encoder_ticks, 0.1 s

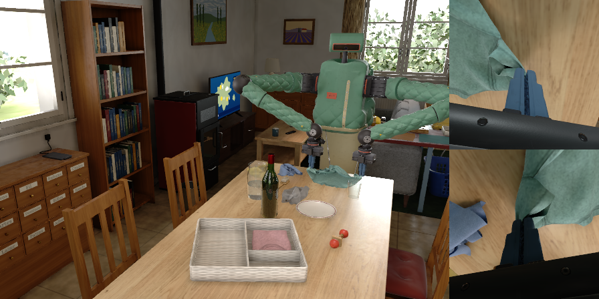R joints 96 31 -122 123 78 -63 -73, 567 -51 79, 0 0 -100, 22 98 0, 2. L joints 96 53 -123 128 74 -65 -116, 565 226 74, 0 0 -100, 24 97 0, 2. Torso joints 710. Base. Camera 2613 394 811, -86 -42 -30, -44 90 0
3146,2403,661,3453,2931,1327,1213,2,3136,2653,648,3502,2888,1305,723,2,710,0,0,2048

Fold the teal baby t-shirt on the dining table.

3158,2403,648,3456,2935,1337,1116,0,3141,2653,645,3503,2889,1301,692,0,710,0,0,2048
